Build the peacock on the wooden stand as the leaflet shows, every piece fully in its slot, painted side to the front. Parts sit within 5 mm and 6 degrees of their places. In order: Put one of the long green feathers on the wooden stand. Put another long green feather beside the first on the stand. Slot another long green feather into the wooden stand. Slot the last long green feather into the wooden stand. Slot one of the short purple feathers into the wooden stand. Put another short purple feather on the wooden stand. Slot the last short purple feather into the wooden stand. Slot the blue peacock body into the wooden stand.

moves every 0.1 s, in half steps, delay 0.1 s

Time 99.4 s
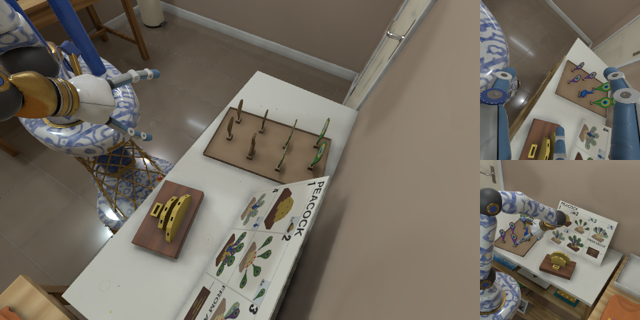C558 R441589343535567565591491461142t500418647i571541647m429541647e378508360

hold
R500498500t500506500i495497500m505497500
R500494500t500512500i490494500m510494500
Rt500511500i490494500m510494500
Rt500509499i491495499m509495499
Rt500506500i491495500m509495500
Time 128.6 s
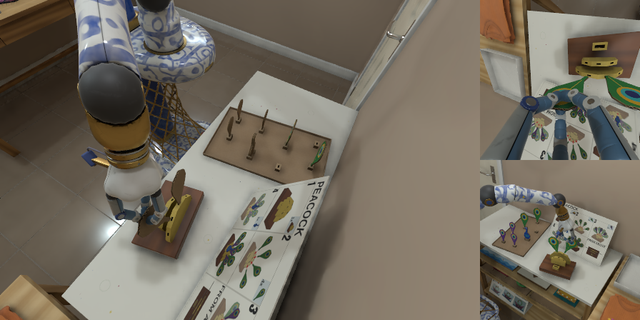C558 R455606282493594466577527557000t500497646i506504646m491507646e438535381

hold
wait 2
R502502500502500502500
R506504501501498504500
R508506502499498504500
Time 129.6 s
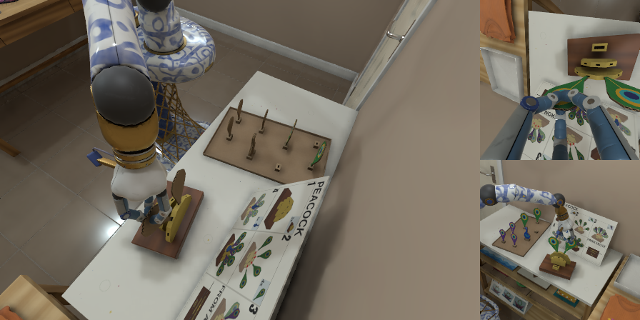C558 R456607283490593465575529559000t500497646i506504646m491507646e439535381

hold
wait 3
R502506500
R504510503
R502510502
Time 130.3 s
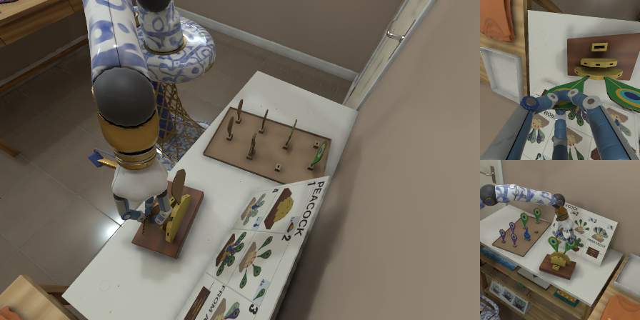C558 R457608283490593466576529559000t500497646i506504646m491507646e440536381

R502508502
R502508502
hold
hold
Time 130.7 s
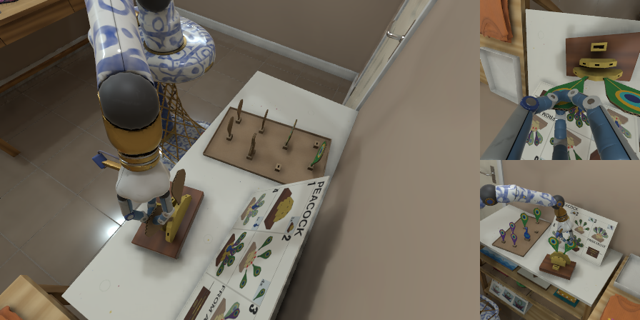C558 R457610284490593465575529559000t500497646i506504646m491507646e440536381

hold
R500506502
R501510504
R501512504
R501514504
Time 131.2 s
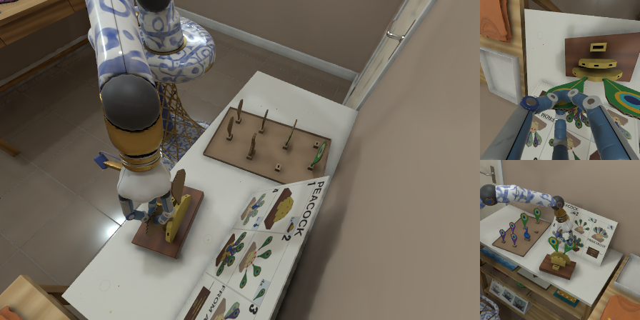C558 R457611284490593465576529559000t500497646i506504646m491507646e440535381

R501514504
R501510504
R501508504
R502506502
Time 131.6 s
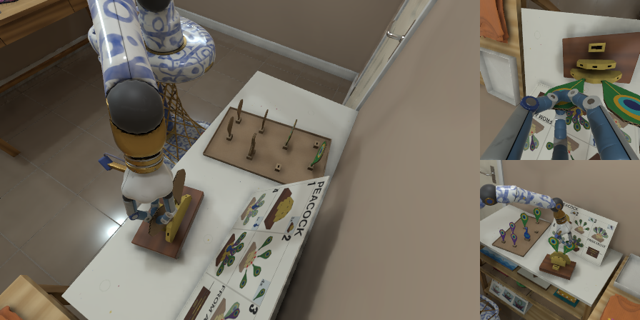C558 R457614285490593465576529559000t500497646i506504646m491507646e440535381

hold
hold
Rt500525482i471483474m530481474
Rt500509495i489493493m512493493
Rt500499500i501500500m500500501
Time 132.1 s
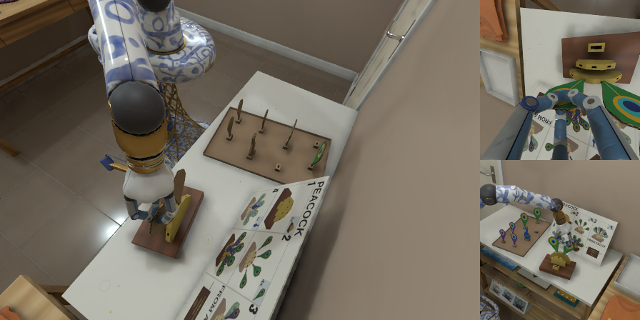C558 R457615285490593465576529559000t500496646i506504646m490507646e440535381

Rt500499500i501501500m499500500
Rt500499499i501501499m499501499
Rt500499499i501501499m499501499
Rt500493499i504503500m497503499
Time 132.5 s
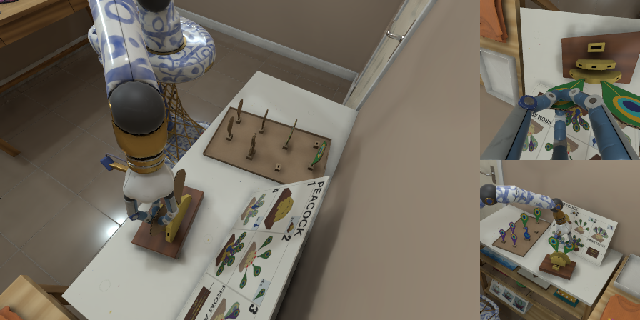C558 R457615285490593465576529559005t500493646i508505646m487508647e440535381

Rt500485500i509505501m491506500
Rt500481500i514508501m486508500
Rm489505500
Rt500493500m495502500
